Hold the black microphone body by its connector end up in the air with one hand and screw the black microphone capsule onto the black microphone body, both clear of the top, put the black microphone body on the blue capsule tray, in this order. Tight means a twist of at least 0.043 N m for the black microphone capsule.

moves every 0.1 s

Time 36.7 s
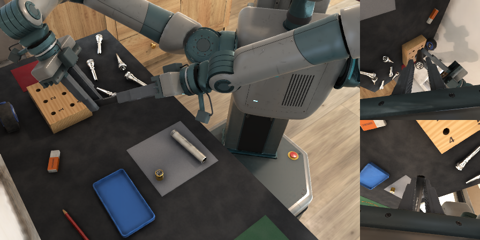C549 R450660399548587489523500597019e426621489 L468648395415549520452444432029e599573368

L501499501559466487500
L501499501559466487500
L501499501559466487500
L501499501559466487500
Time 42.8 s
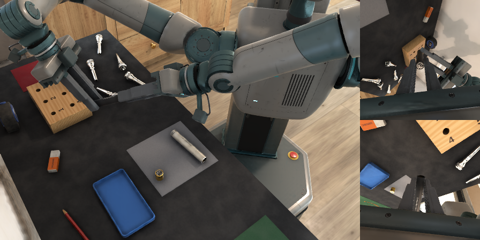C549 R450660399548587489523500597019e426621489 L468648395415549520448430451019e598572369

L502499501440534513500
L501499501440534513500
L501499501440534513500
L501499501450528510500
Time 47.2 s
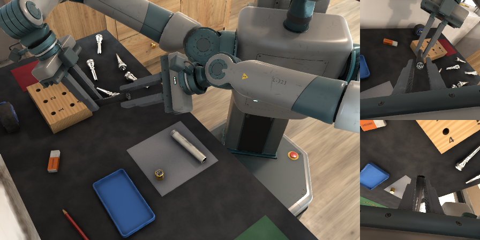C549 R450660399548587489523500597019e426621489 L468648395415549520485442580029e599606341

L501499501541477492500
L501498501523487495500
hold
L501499501503499500494
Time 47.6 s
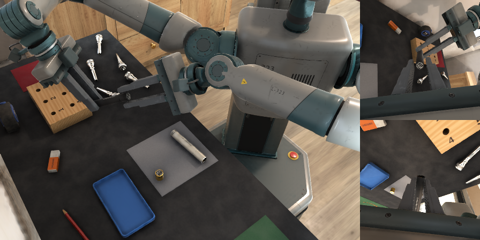C549 R450660399548587489523500597019e426621489 L468648395415549520466421551029e598613338

hold
hold
L501499501499500500494
hold
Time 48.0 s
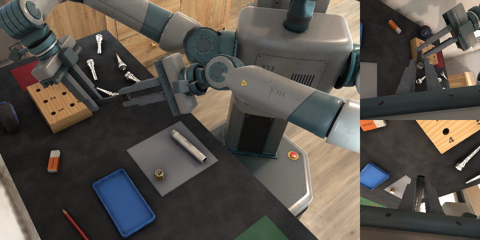C549 R450660399548587489523500597019e426621489 L468648395415549521466420549019e598614338

L501499501500500500494
hold
hold
L501499501497501501500
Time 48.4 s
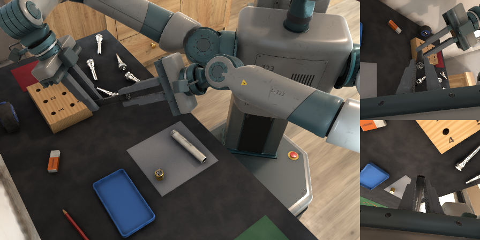C549 R450660399548587489523500597019e426621489 L468648395415549521466420549019e598614338

L501499501481510504500
L501499501463521508500e503473511
L501499501449529511500
L501498501443533513500e504457521
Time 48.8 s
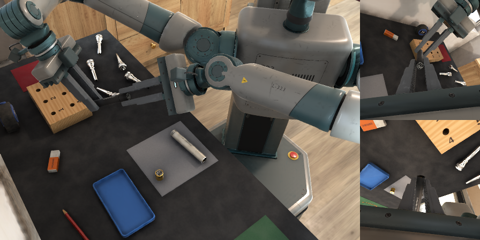C549 R450660399548587489523500597019e427621489 L468648395415549521483438577019e599607340

L501499501440534513500
L501499501440534513500e501453529
L501499501440534513500e499453533
L502499501440534513500e498454535
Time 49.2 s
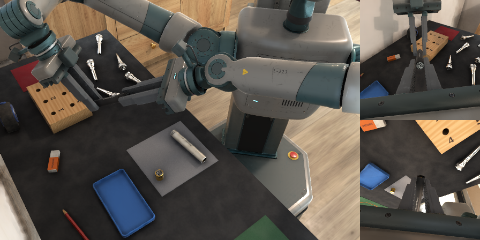C549 R450660399547587489523500597019e427621489 L468648395415549521519491598019e601593348

L502499501439534513500
L502499501439534513500
L501499500440534513500
L501499500440534513500
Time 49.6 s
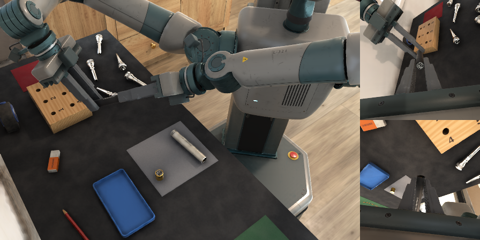C549 R450660399548587489523500597019e426621489 L468648395415549521551562559019e600581358

L501499500440534513500
L501499500440534514500
L501499500440534514500
L501499500441534514500
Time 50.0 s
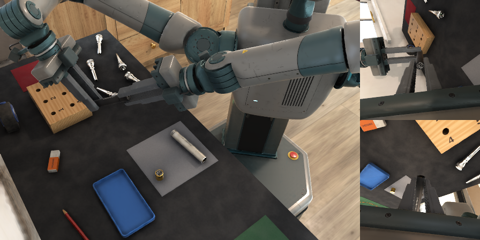C549 R450660399548587489523500597019e426621489 L468648395415549521547587486019e600578362

L501499501441533513500
L501499501440533513500
L501499501440534513500
L501499501440534513500
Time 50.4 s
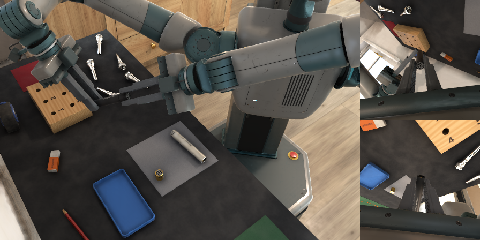C549 R450660399548587489523500597019e426621489 L468648395415549520516560421019e599576365

L501498500440534513500
L501498501440534513500
L501499501441534513500
L501499501441534513500
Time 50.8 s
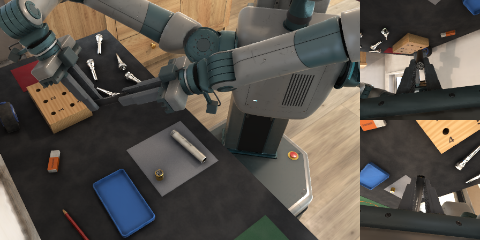C549 R450660399548587489523500597019e426621489 L468648395415549520475496403019e599574367

L501499501441535513500
L501499501440535513500
L501499501440534513500
L501499501440534513500
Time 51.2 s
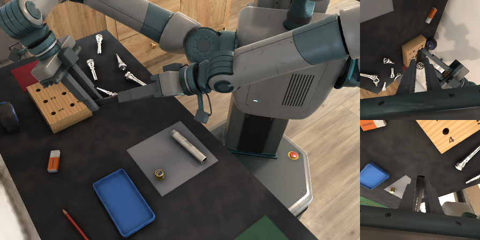C549 R450660399548587489523500597019e426621489 L468648395415549520449435443019e598573369

L501499501440534513500
L501499501440534513500
L501499501440534513500
L501499501444532512500
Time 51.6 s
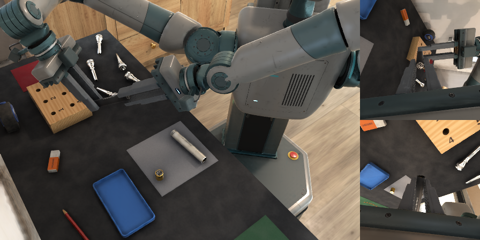C549 R450660399548587489523500597019e426621489 L468648395415548520454413517019e597570373

L502499501459523509500
L502499501477513505500
hold
hold
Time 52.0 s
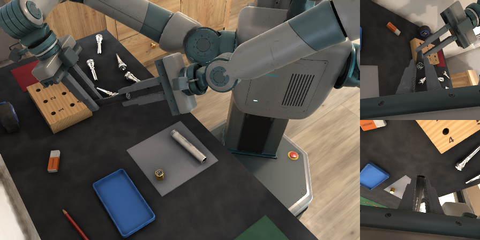C549 R450660400548587489523500597019e426621489 L468648395415548520469422555019e596568378

hold
hold
L501499501500500500510
hold
hold
